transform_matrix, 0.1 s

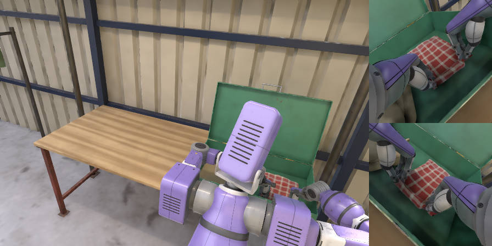R 466 -255 41, -11 13 -98, 96 26 -7, 0, tips 13 37 125, 21 48 125, 3 51 126, -13 47 122. L 466 -133 40, -11 -14 -98, -96 26 7, 0, tips 17 -38 125, 23 -53 126, 4 -51 125, -12 -47 121. Base. Camera -517 -57 947, 81 33 -48, 39 -92 4
right matrix: -0.245 0.963 -0.109 0.466 0.957 0.259 0.135 -0.255 0.158 -0.071 -0.985 0.041; gripper: 0.000; thumb: 0.013 0.037 0.125; index: 0.021 0.048 0.125; middle: 0.003 0.051 0.126; ring: -0.013 0.047 0.122
left matrix: -0.245 -0.963 -0.111 0.466 -0.956 0.259 -0.137 -0.133 0.161 0.073 -0.984 0.040; gripper: 0.000; thumb: 0.017 -0.038 0.125; index: 0.023 -0.053 0.126; middle: 0.004 -0.051 0.125; ring: -0.012 -0.047 0.121
base: 0.000 0.000 0.000

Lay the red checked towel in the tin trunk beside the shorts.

right matrix: -0.242 0.963 -0.122 0.460 0.957 0.258 0.134 -0.256 0.160 -0.084 -0.983 0.031; thumb: 0.017 0.059 0.118; index: 0.020 0.037 0.120; middle: 0.004 0.044 0.123
left matrix: -0.244 -0.963 -0.119 0.461 -0.956 0.259 -0.135 -0.132 0.161 0.081 -0.984 0.031; thumb: 0.017 -0.058 0.117; index: 0.020 -0.040 0.121; middle: 0.005 -0.046 0.123; ring: -0.012 -0.048 0.121
